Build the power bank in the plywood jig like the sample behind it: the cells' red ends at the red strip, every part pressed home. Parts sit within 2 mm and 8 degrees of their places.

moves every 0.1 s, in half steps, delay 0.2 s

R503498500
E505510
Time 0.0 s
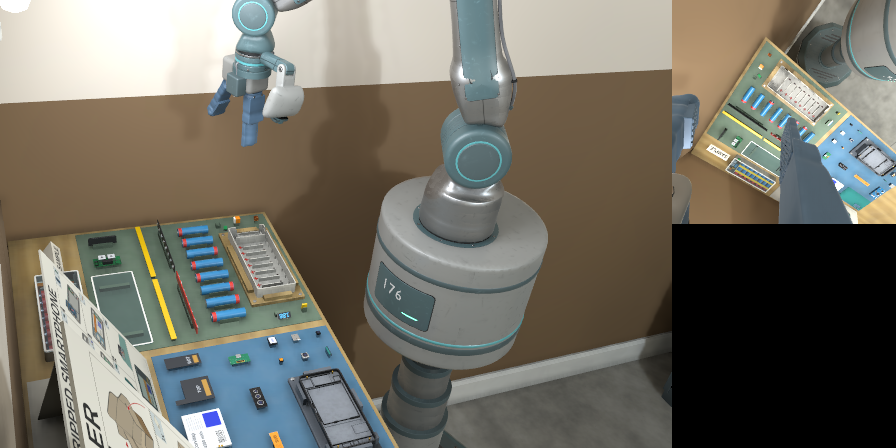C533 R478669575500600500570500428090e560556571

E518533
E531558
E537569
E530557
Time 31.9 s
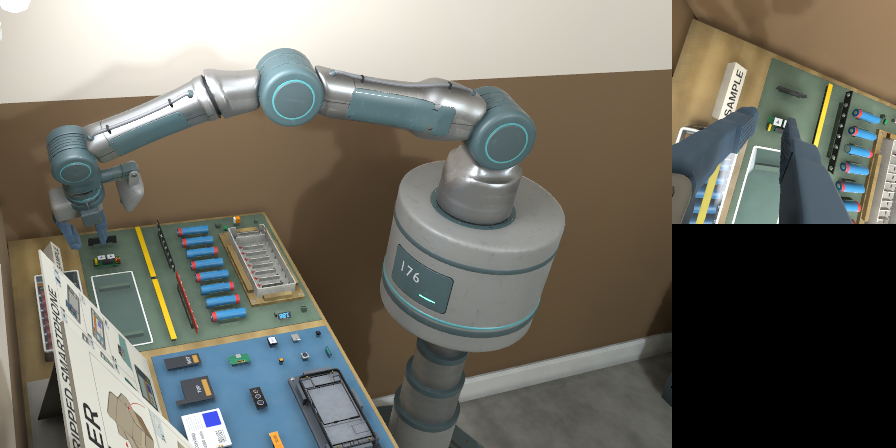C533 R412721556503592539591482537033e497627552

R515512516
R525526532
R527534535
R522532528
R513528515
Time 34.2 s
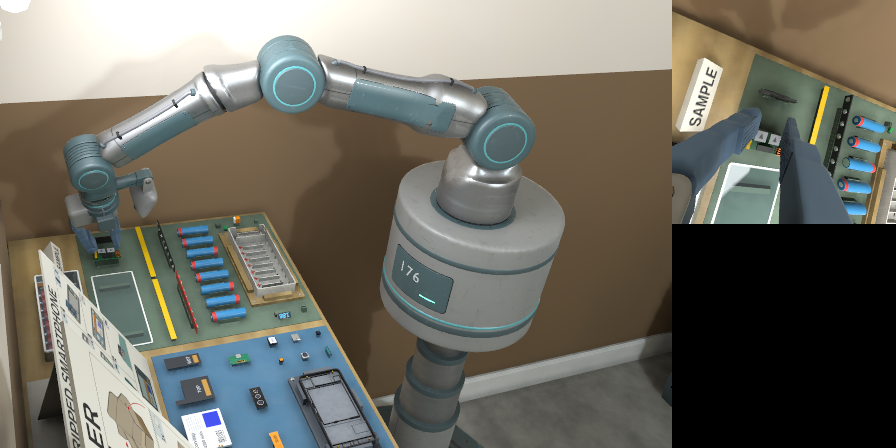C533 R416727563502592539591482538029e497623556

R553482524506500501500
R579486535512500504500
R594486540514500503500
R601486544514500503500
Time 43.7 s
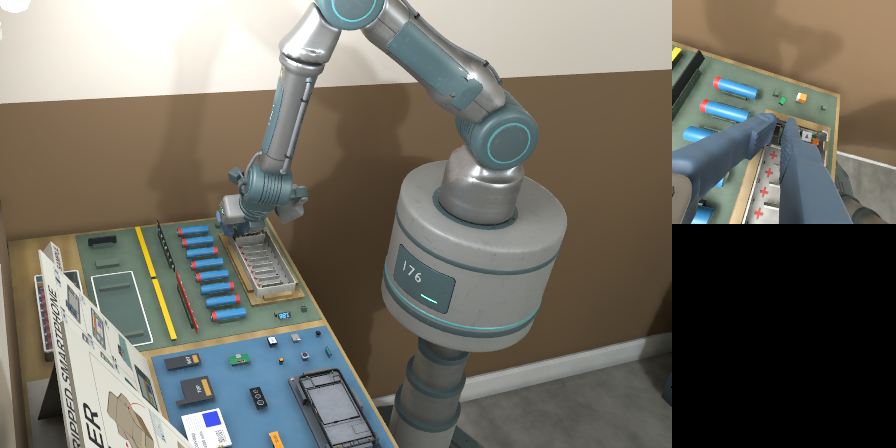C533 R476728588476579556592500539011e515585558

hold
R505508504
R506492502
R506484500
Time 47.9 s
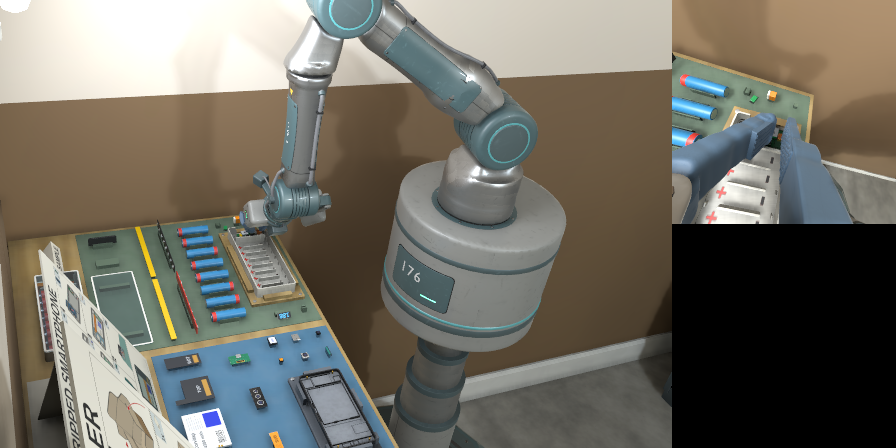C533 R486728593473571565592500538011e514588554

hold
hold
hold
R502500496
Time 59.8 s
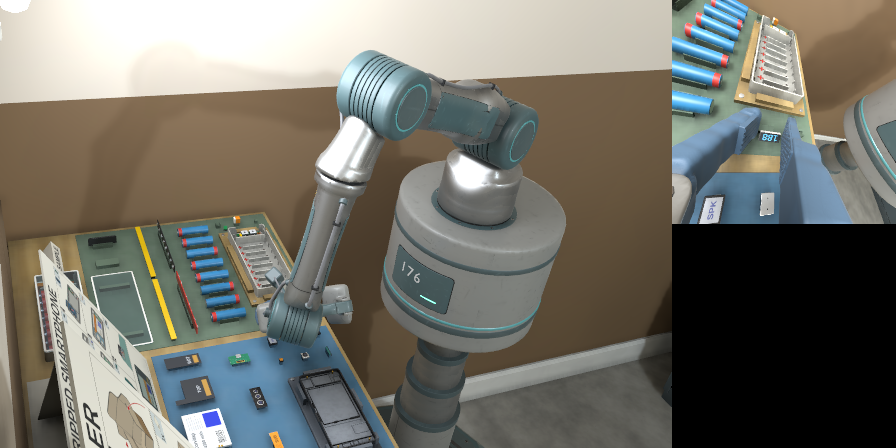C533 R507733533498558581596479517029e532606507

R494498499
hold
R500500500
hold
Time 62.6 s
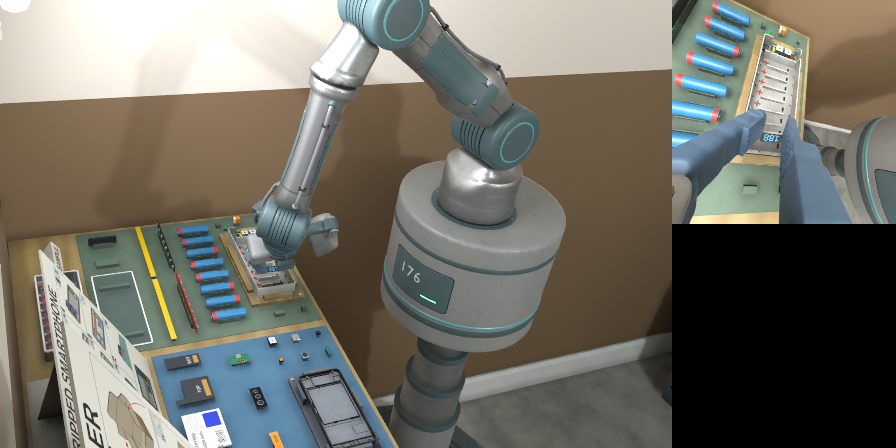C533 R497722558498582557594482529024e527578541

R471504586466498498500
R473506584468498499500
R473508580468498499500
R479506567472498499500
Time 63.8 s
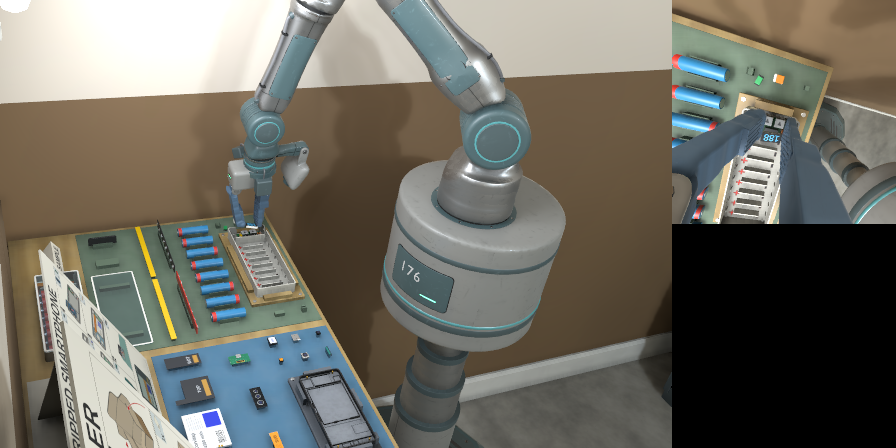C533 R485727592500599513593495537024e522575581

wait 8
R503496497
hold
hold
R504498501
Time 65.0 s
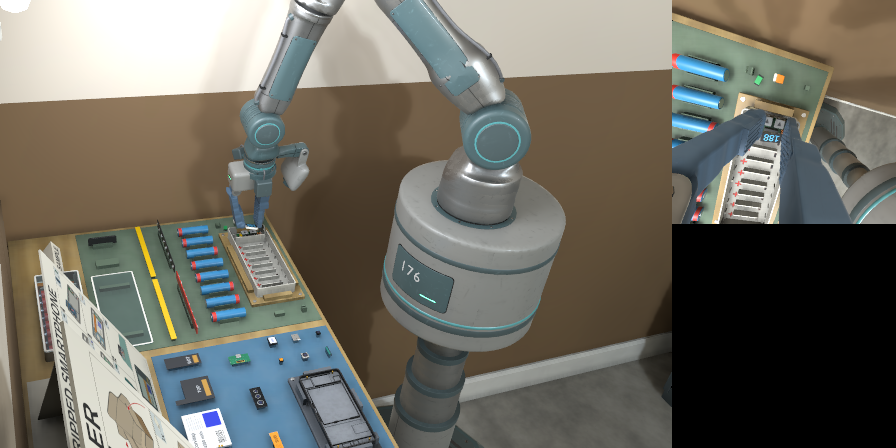C533 R485727592500599513593495537024e522575581

hold
hold
R503506499501498498500
R502516501503498497500
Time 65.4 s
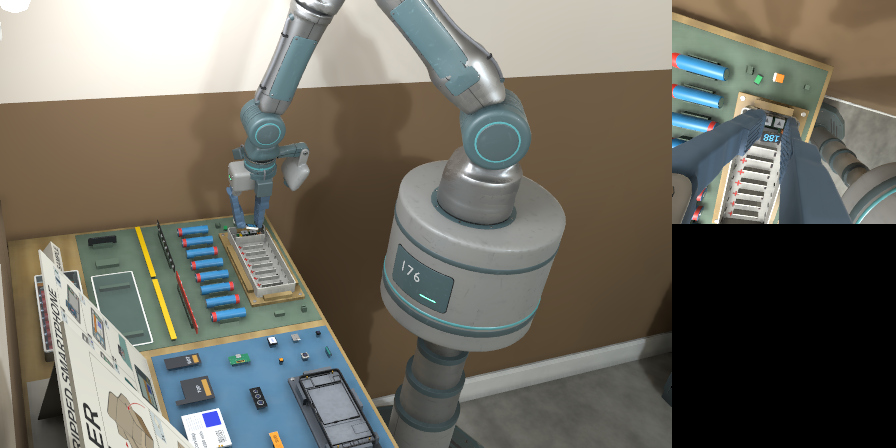C533 R485727592500599513593495537024e522575581

R502516501
R504510500
R504502500
hold
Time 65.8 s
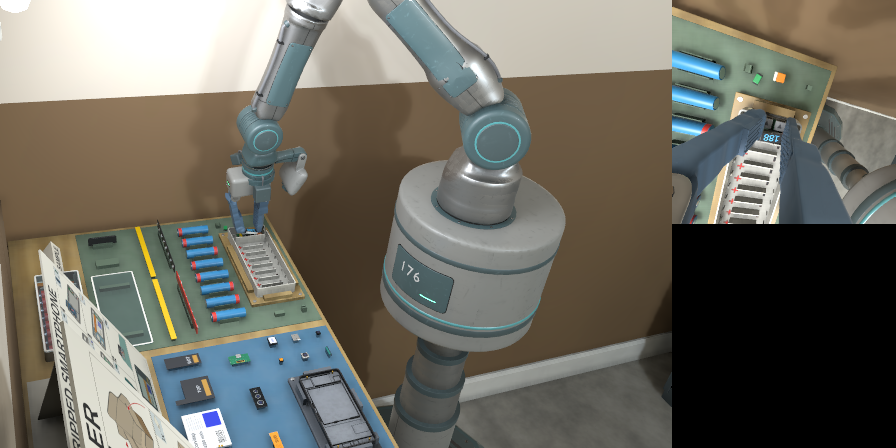C533 R485730592501599515592493538024e520577581

hold
R502498501500500500510
R502498501500500500503
R503492499
R503484499
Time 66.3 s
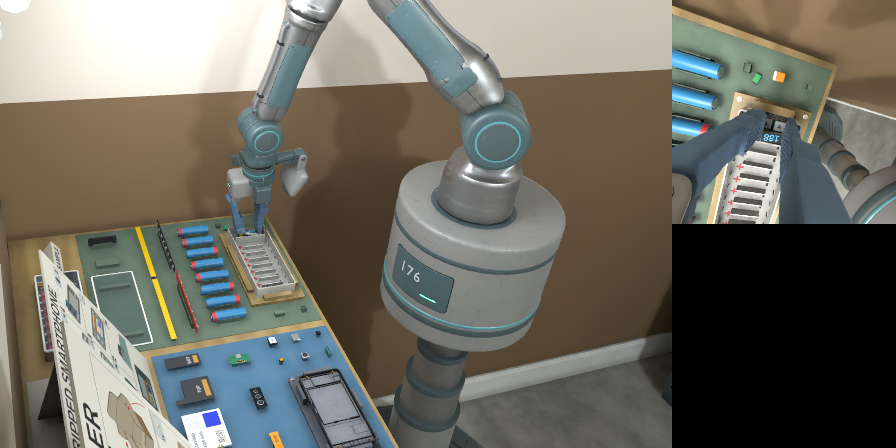C533 R485730592501599515592493538024e520578581

R501482498504500502500
R496486498512500507500
R492490494519500512500
R490490494521498513500
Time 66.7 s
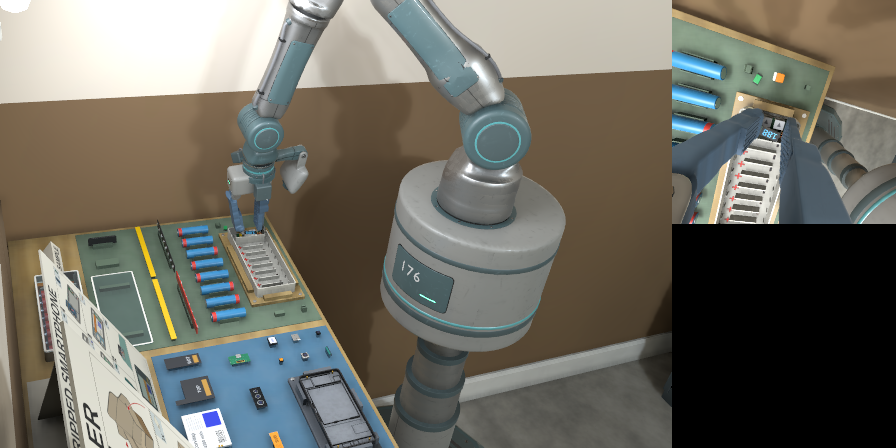C533 R485728592501599516593493537027e521576580

R488488493524498514500
R486486492532498518500
R480482490538498523500
R477480488542498524500
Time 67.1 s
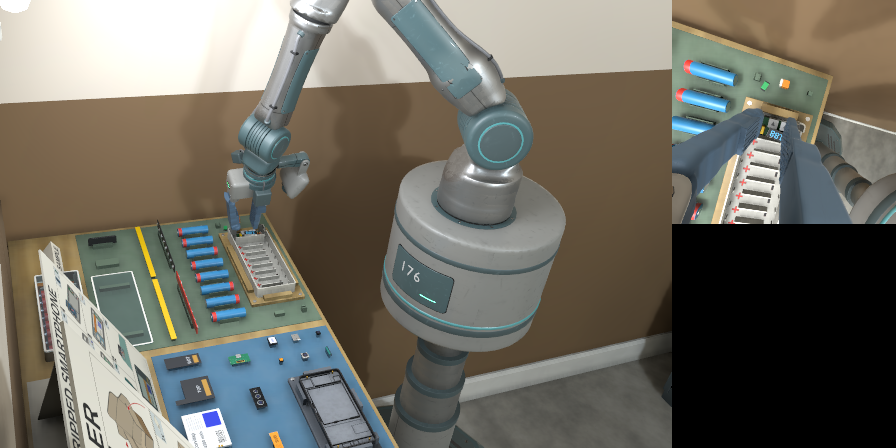C533 R482726591492595530593496537027e521576573

R482484490533498520500
R493490495
hold
hold
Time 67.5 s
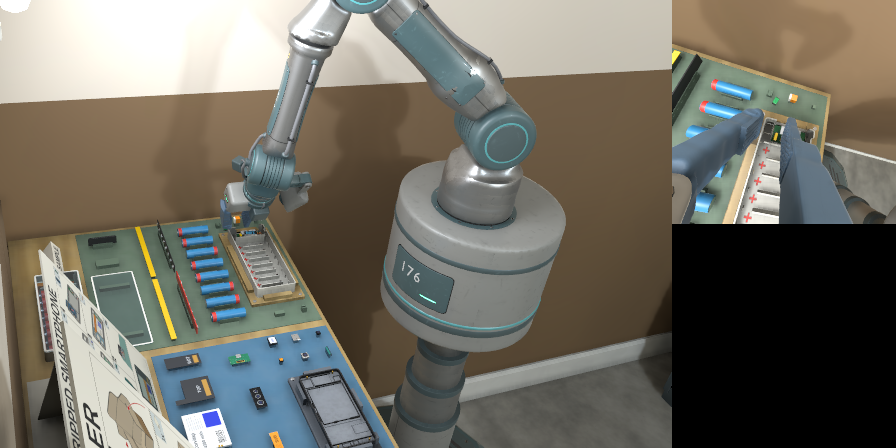C533 R478723588477580555592500539027e519580559

R503498499
hold
hold
hold
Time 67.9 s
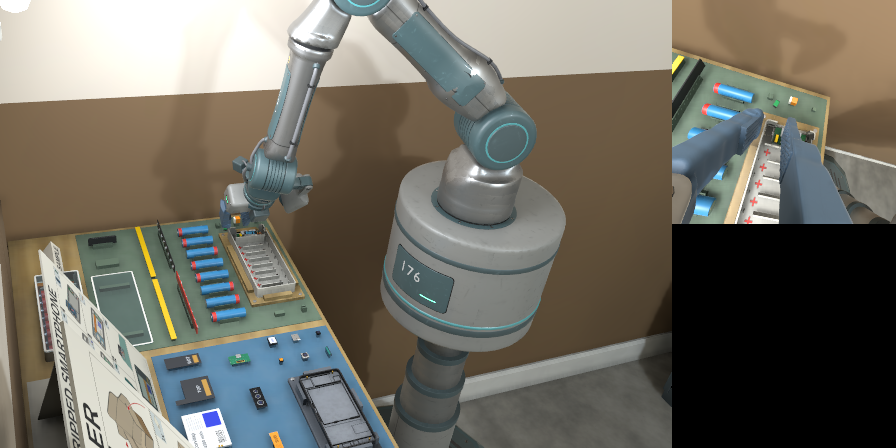C533 R478723588477580555592500538027e520580559

R513504505502516501500
R524512510502530501500
R521518507500528500500
R515518504500518500500
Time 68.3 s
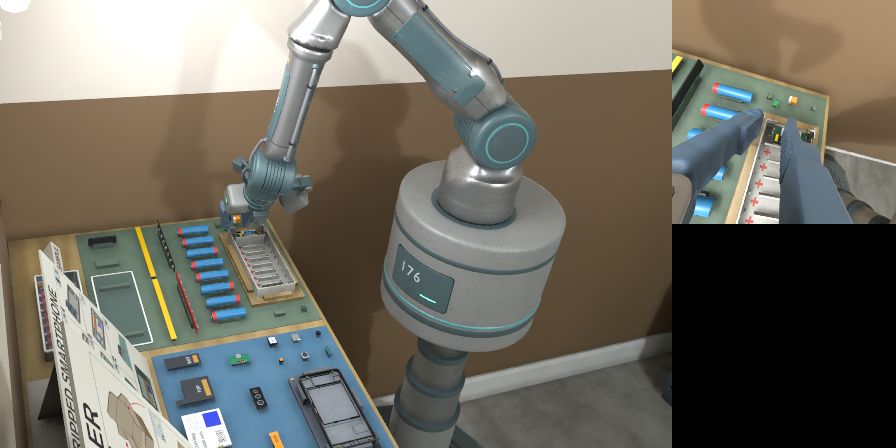C533 R479724589481580557595500531027e518582558

R510510502500510500500
R506502501
R504500501
R502504500
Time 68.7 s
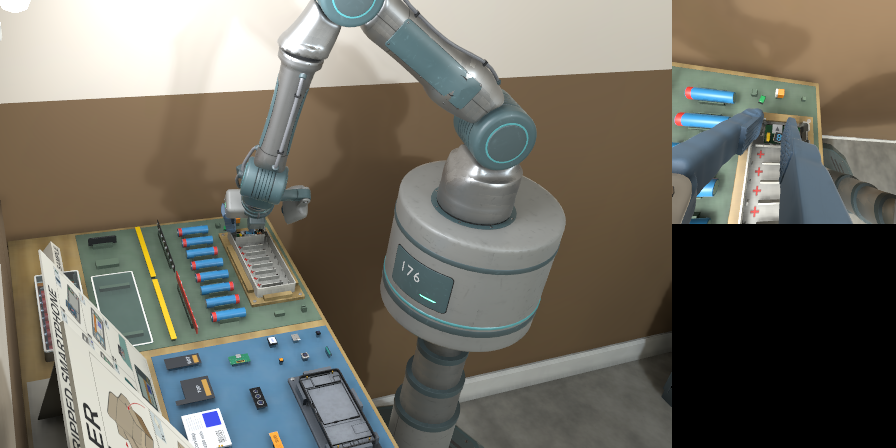C533 R481727590488580559598500520027e516584558

R502504500
R502504500500498500500
R502502500500494500500
R502502498500490500500
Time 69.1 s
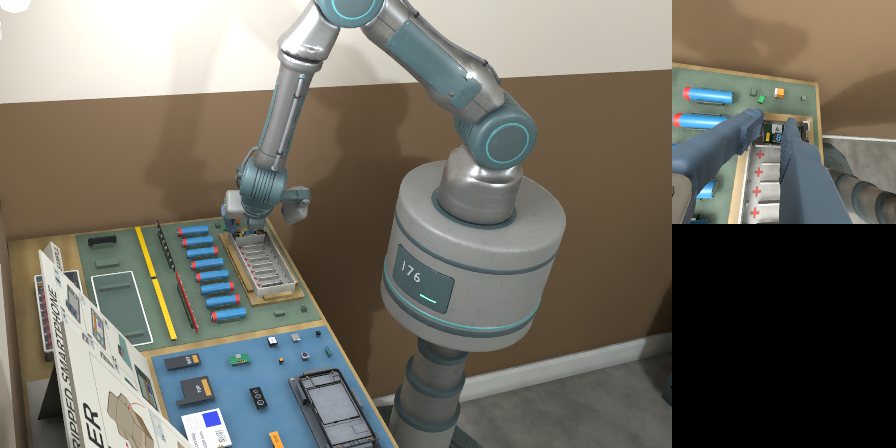C533 R481727590488580559598500520027e516585558

R502504498498486500500
R502504499498486500500
R502502501500486500500
R501502498500486500500
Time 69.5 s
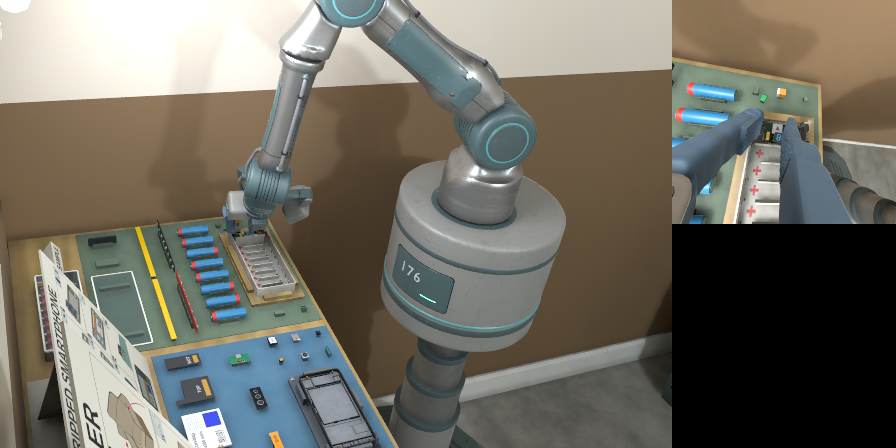C533 R481727590484580558596500527027e516584558

R501504498500486500500
R502504501500488500500
R501510503
R500516504
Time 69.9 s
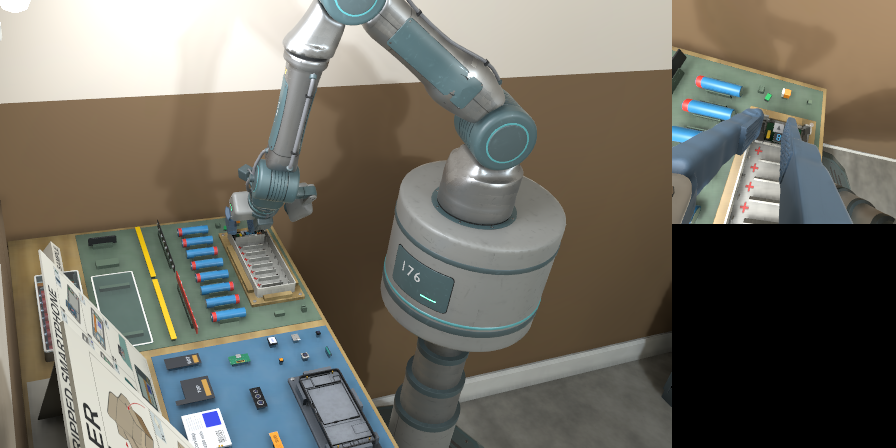C533 R481727589479580556594500535027e517583558

R500522506
R500526506
R499528508
R499528508498498499500
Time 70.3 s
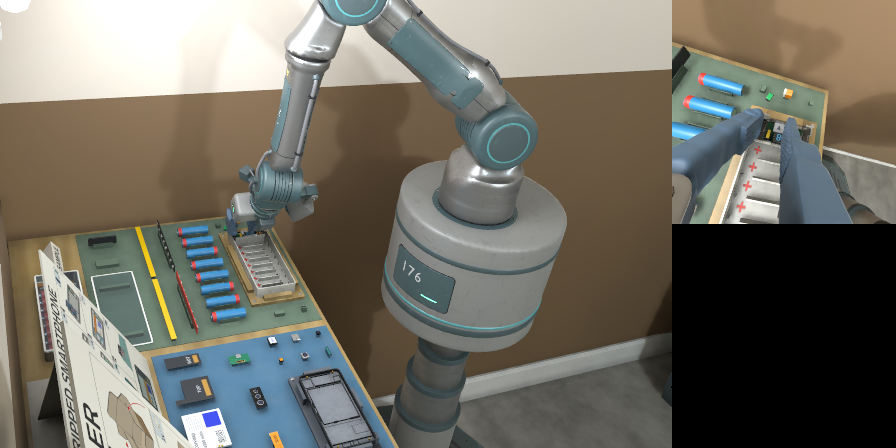C533 R481728589477580556593500538027e516584558

hold
hold
R500510504
R502492501
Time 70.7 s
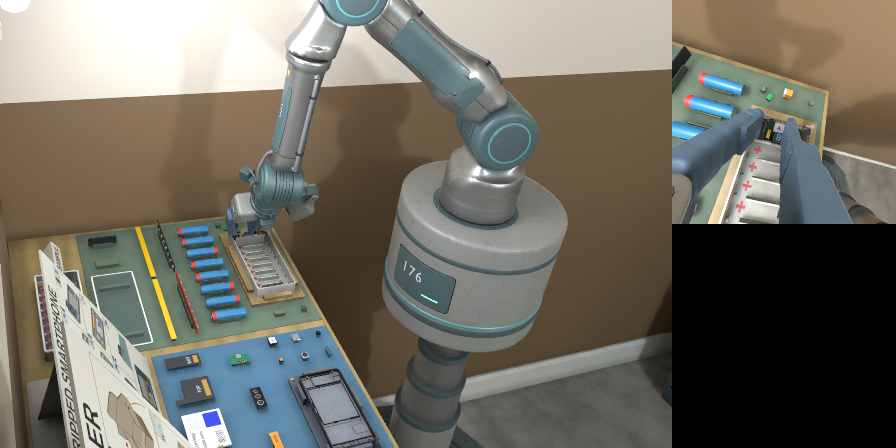C533 R481728589477580556592500539027e516584558

R502478501
R498468504503500499489
R477470529522498483500
R455476548539498469500
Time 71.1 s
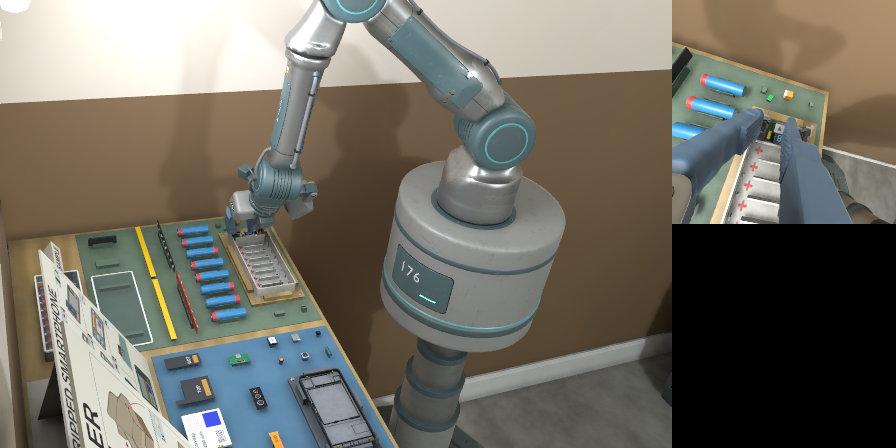C533 R481726589477580555592500539027e518582559

R465488534530500475500
R490494513
hold
hold
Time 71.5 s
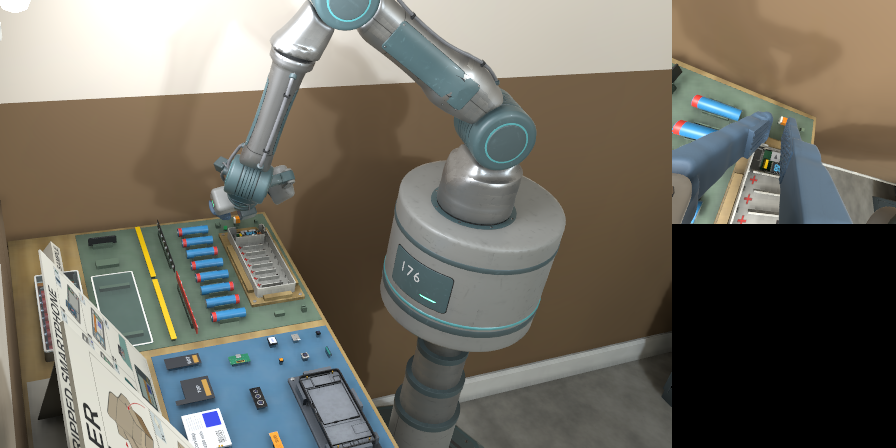C533 R473722596489571569590478537016e514586559

hold
R501498498
hold
hold
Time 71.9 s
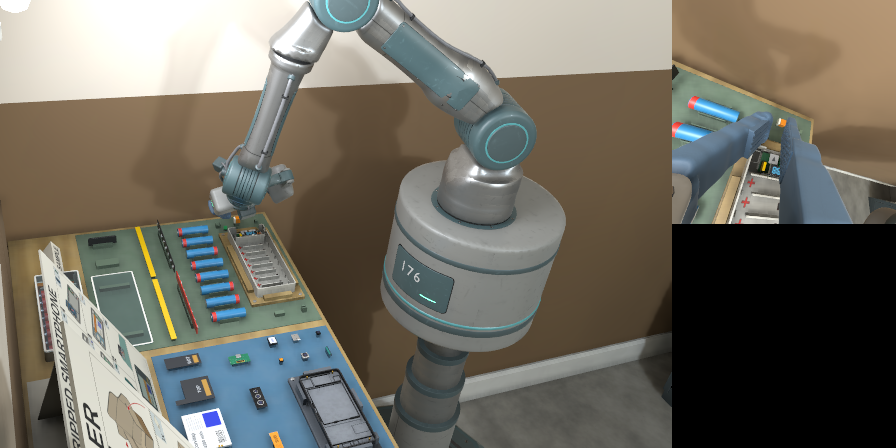C533 R474721597488570570590478537016e514587559

hold
R503508524500498500500
R504518547
R503526556500498500500
R503526548
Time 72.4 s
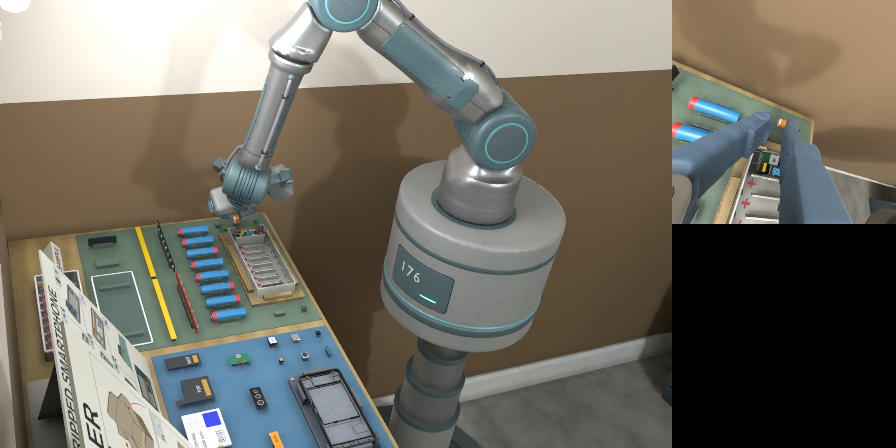C533 R474722598488570570590478538016e513587560

R504526530
R503524510
R503520500
R501512498
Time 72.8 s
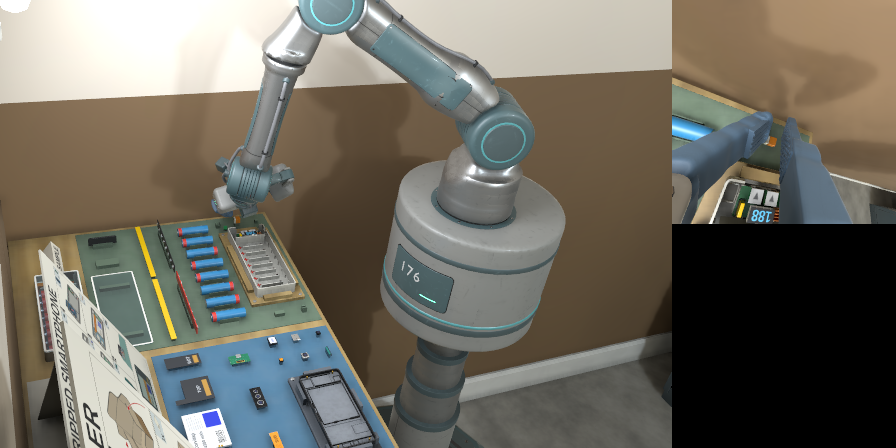C533 R474728608488570570589477539016e509591566

hold
hold
hold
R501498498500500500496
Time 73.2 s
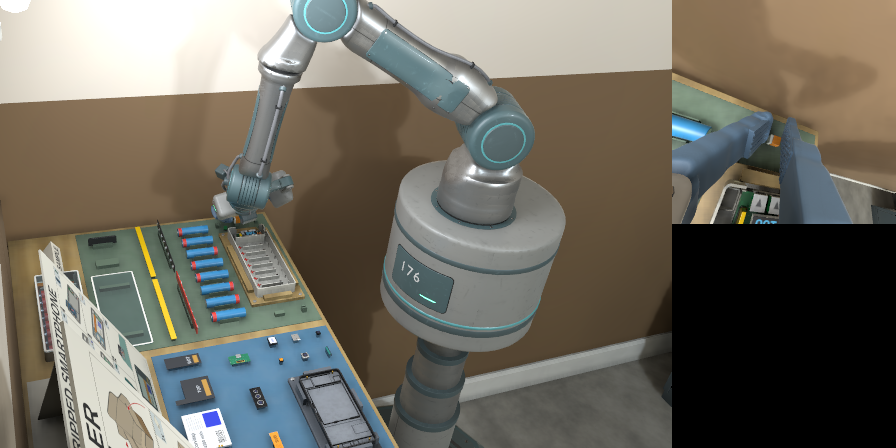C533 R474732608488570570589477539016e507594566

hold
hold
R502498501499500502497
hold
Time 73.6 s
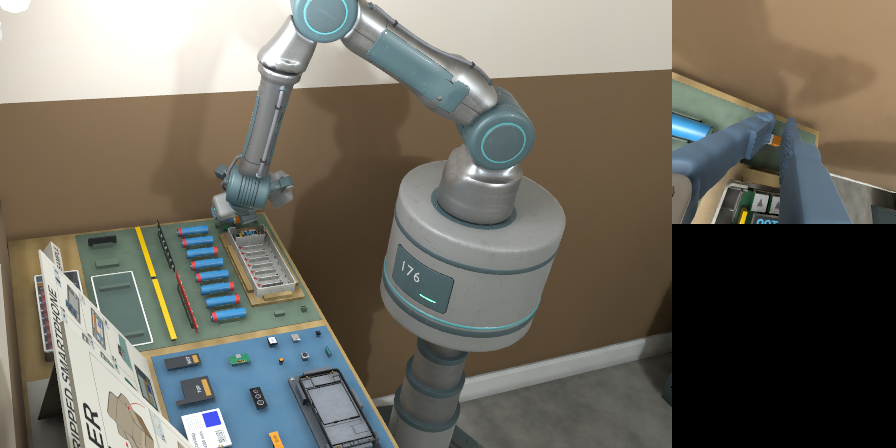C533 R474732608488570570589477538013e507595566

hold
R504498501500500500496
R504498501500500500509
hold
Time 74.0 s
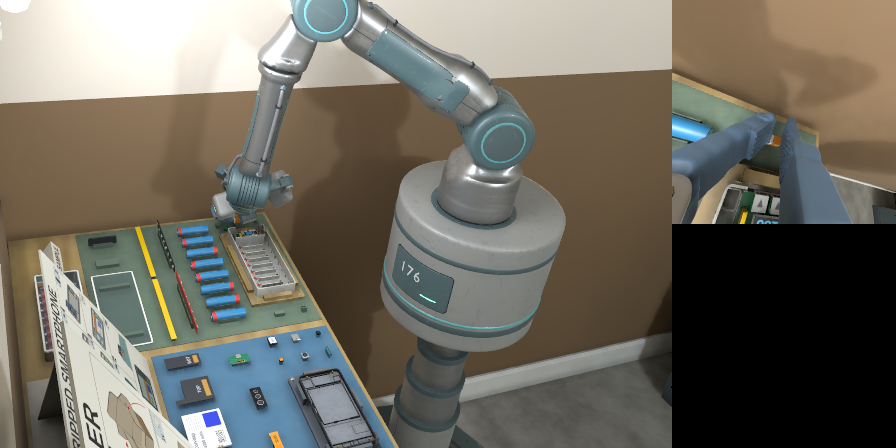C533 R474732608487571570590478539012e507594566

hold
hold
hold
hold
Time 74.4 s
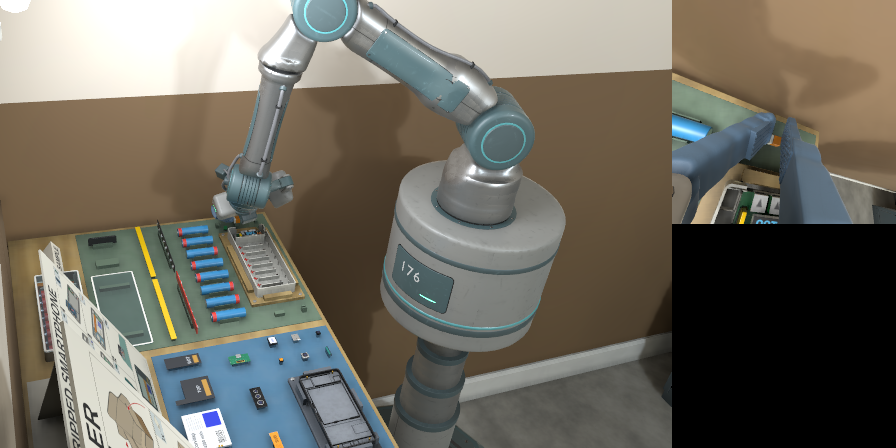C533 R474732608487571570590478539013e507594566

R503494500
R503490500
R503478500
R503466500
R502460501
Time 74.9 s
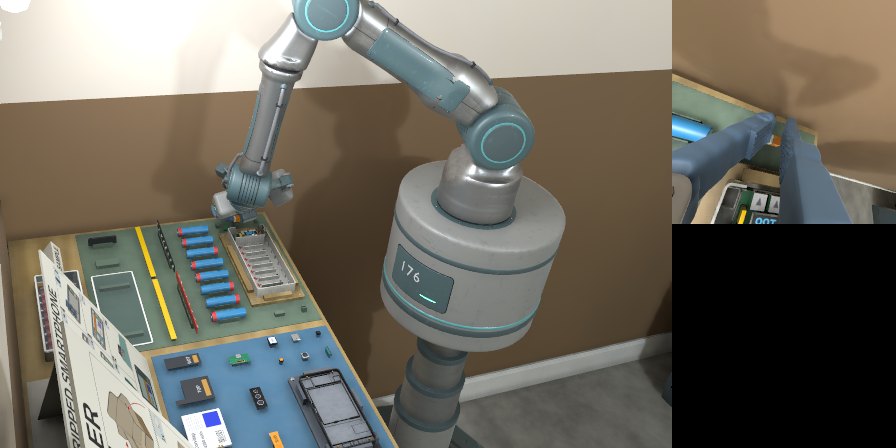C533 R474730608487571570590478539013e509593566

R503462500502504501500
R505474493499520504500
R507488483497538508500
R509494473496558511500
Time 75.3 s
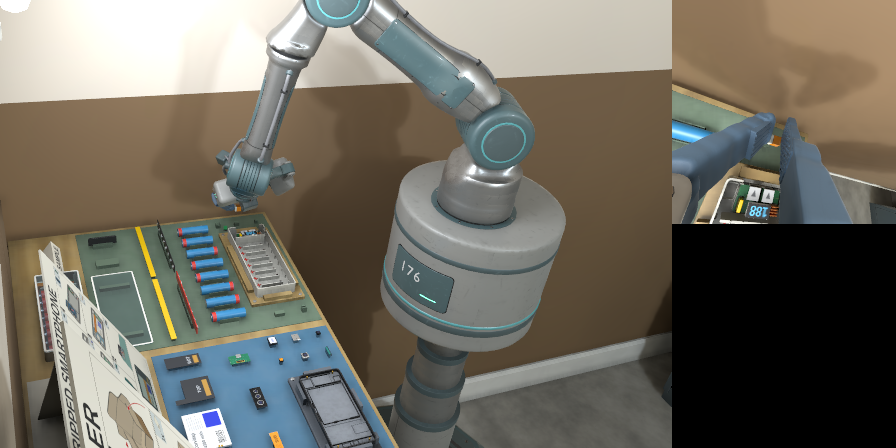C533 R474723608489570570591478536013e512588566

R512494466497572516500
R513494464499578516500
R514496463502578516500
R514498463505578516500
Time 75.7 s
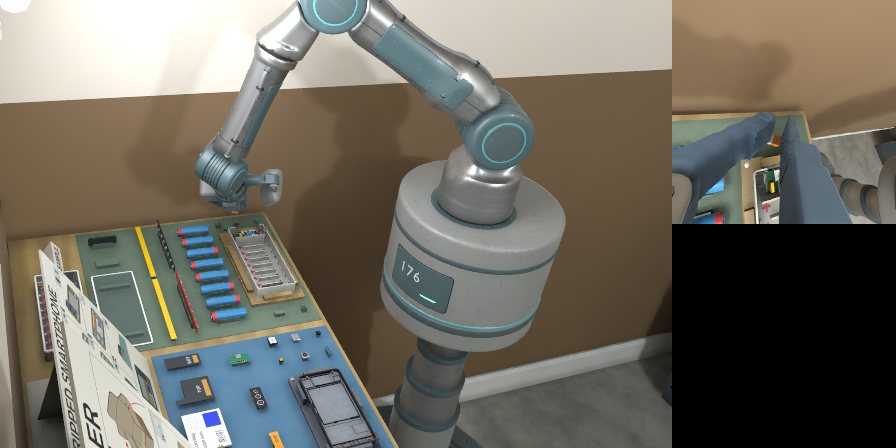C533 R476722601517572567598490485013e510591564

R512498462508578517500
R512500462508578514500
R513502462511576512500
R511502468511564509500
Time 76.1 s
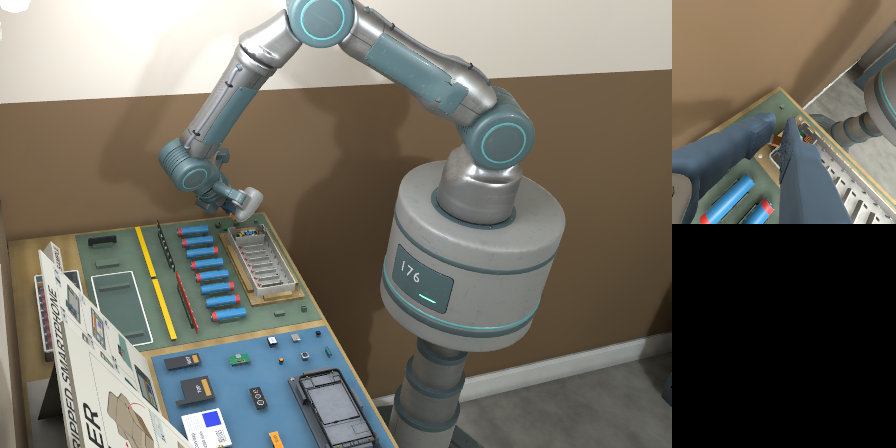C533 R477722593541572555579502439013e506596565

R508500476509548504500
R507498483505534503500
R505500489504524502500
R504508495
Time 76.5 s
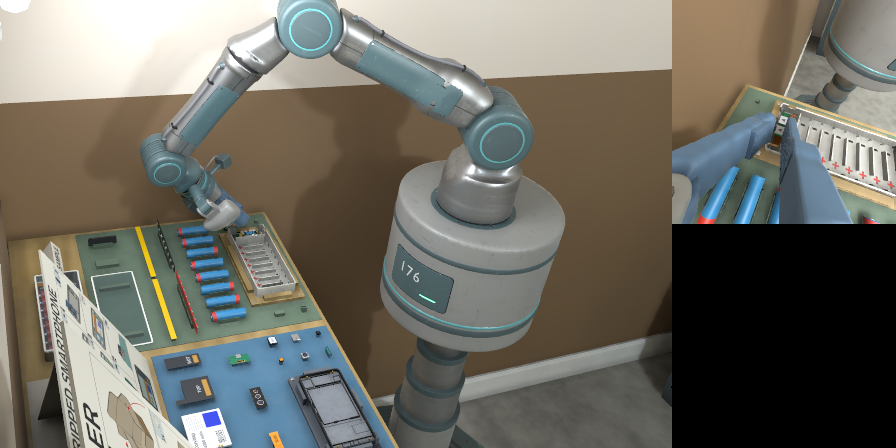C533 R479723587558572539545511412013e503603568

R502514499
R504510499
hold
hold
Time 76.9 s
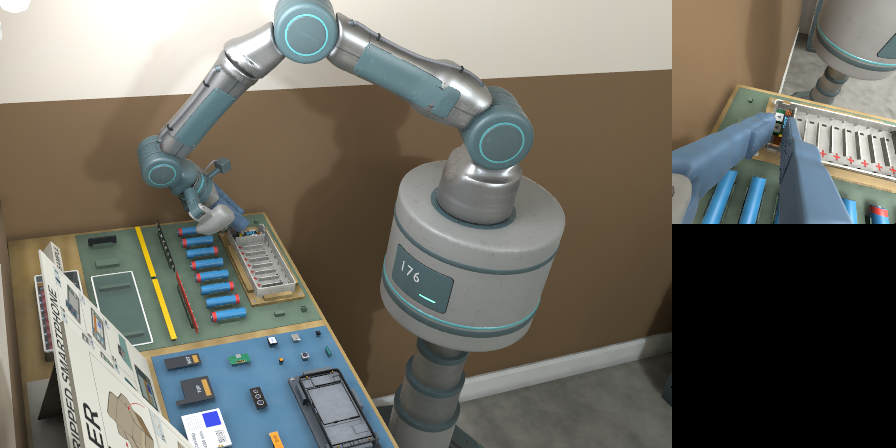C533 R479725586561571535539512409013e501606569

hold
R502498501
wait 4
R502508499498502501500
R502516499495504503500
R502514501
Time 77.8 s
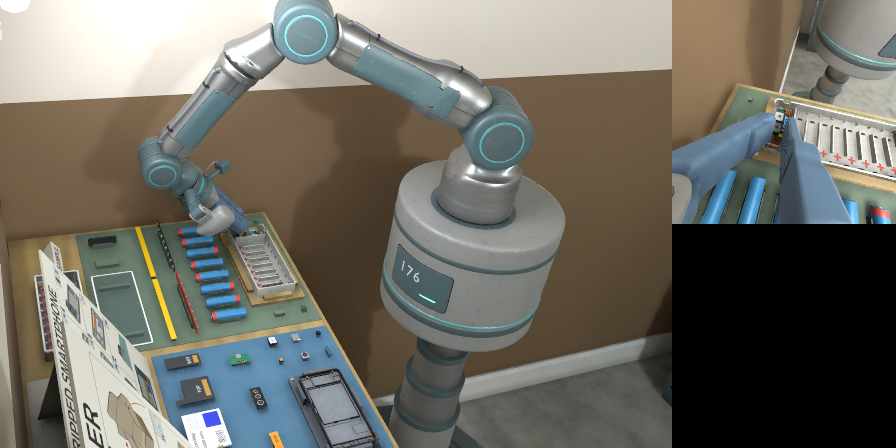C533 R479725586561571535539512409013e501606569

R502508501
hold
hold
hold
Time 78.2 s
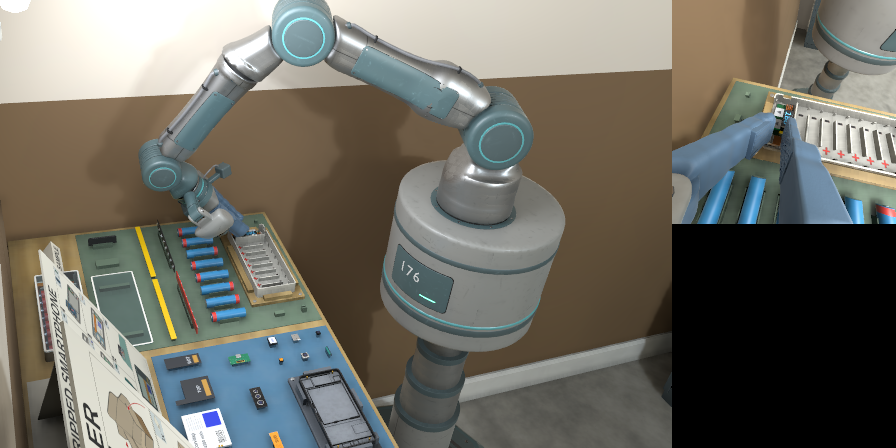C533 R479728586561573532537510408013e500608570

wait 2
R502498501500500500510
R502498501500500500503
R504490501
R504478499
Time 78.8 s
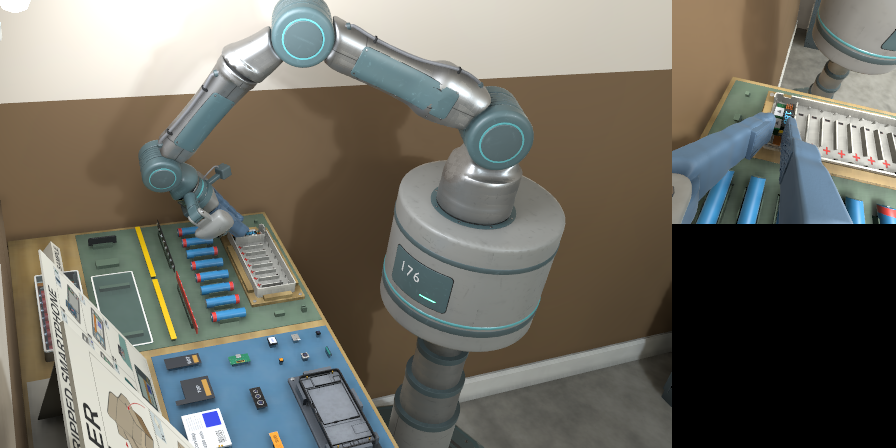C533 R479729586561573532537510408013e500608570

R501478504495498511518
R499486512485498531500
R496492520476498545500
R495492522472498550500
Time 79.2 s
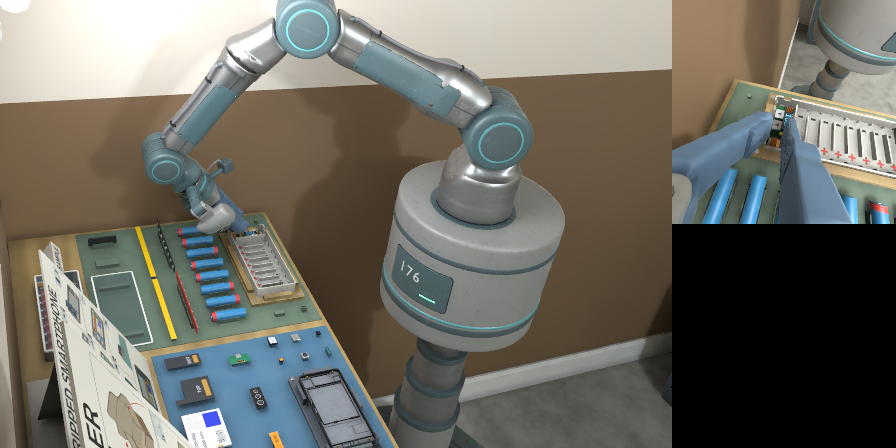C533 R479726586556577531537510408016e502604570

R494494519470496547500
R493494519469494546500
R494494515476496536500
R499494508488498519500
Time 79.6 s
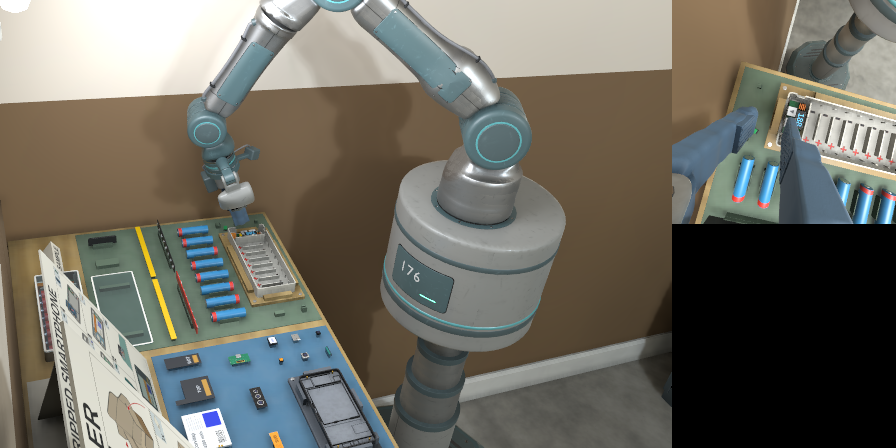C533 R477725591521597510538502407034e516582582

R500496500
hold
hold
hold
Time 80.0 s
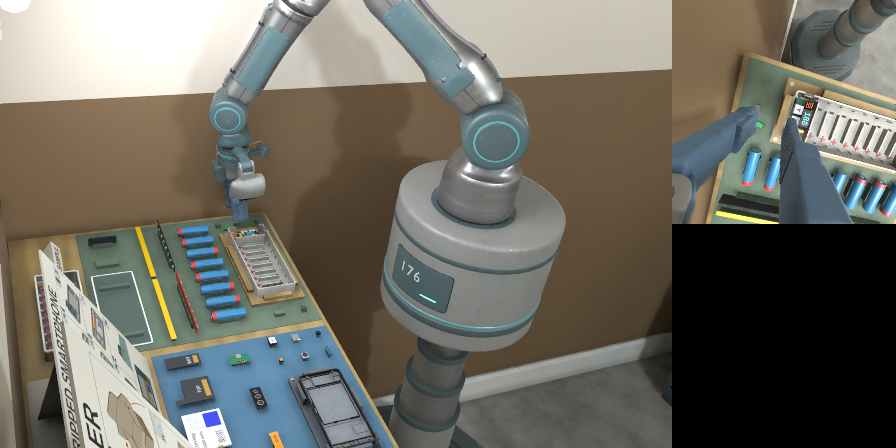C533 R476724592513599505538500408034e518579584

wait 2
R504502491498496478500
R508506482498492454500
R505508478499492443500
R508508479499496445500
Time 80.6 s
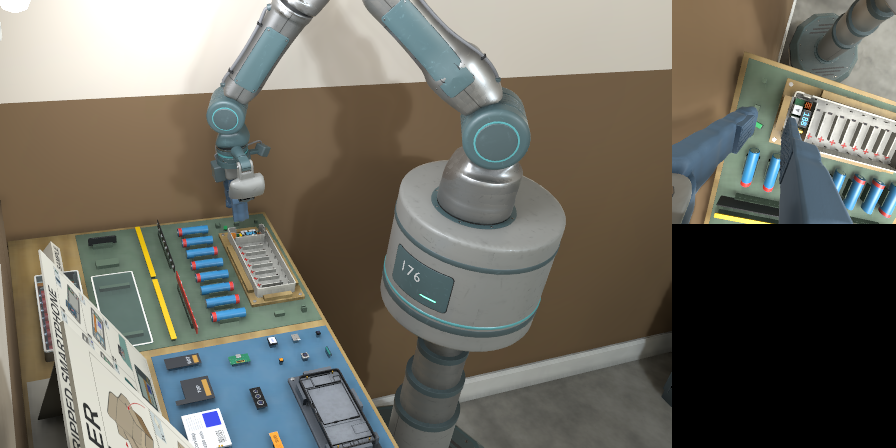C533 R477725591523597505540495408034e513585583

R508510484500498455500
R508514489503498470500
R506508494502500485500
R505502499
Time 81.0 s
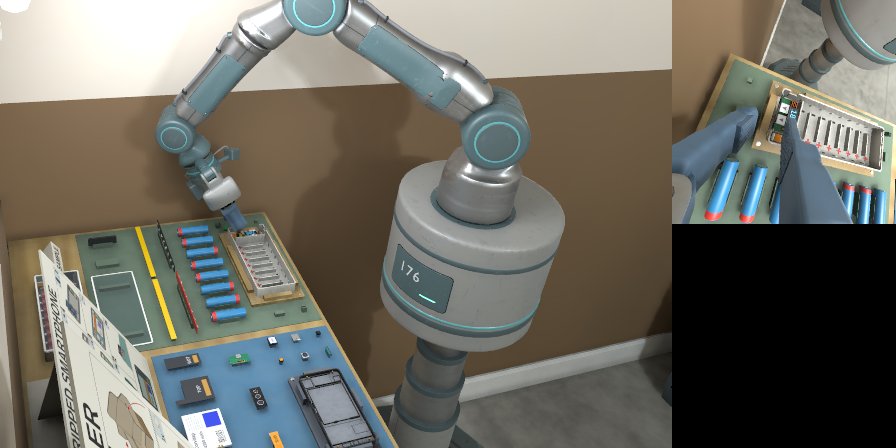C533 R477727587554584506539481410034e504600581

R503502502
R503506499
hold
R502500501
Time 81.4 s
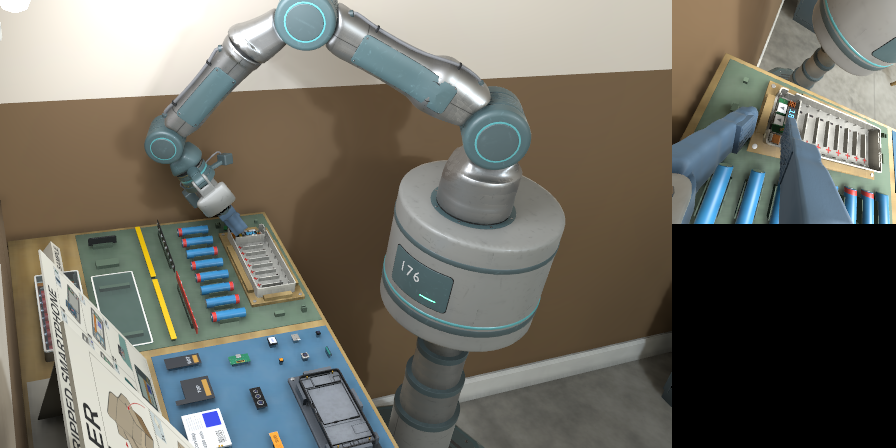C533 R478729587560580506537479410034e501605580

hold
R504496500
R504490498
R504486498503500502500
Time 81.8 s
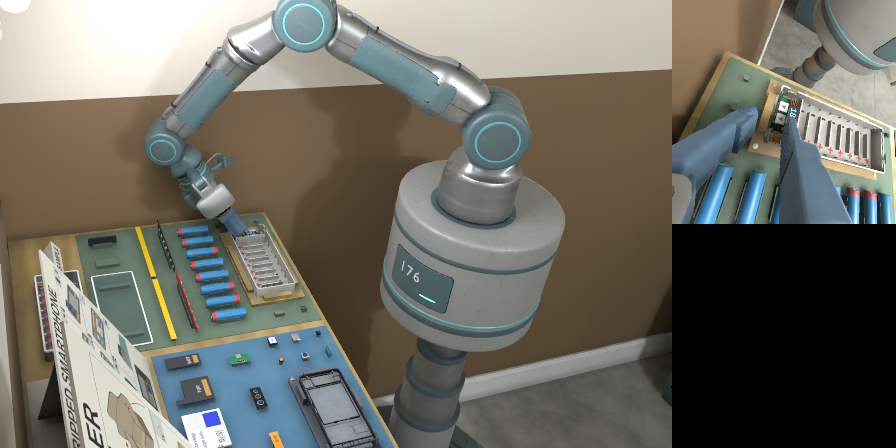C533 R478730587559580506537479410034e501605580

R499488502522500506500
R495492509541498510500
R495494504532498508500
hold
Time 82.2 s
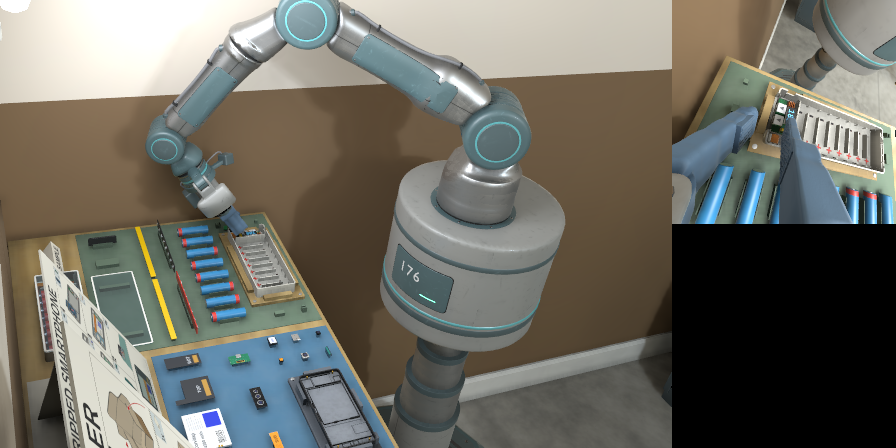C533 R477728587557581515538490408034e502603576

R503498503
R503500503
R502502501
R503502499
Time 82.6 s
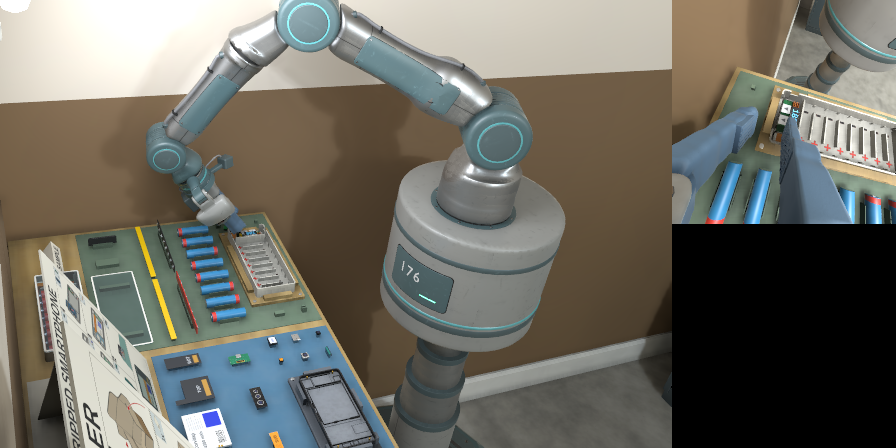C533 R477728588555580523539500408034e502603574

hold
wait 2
R503500497
R504500495
R506500496
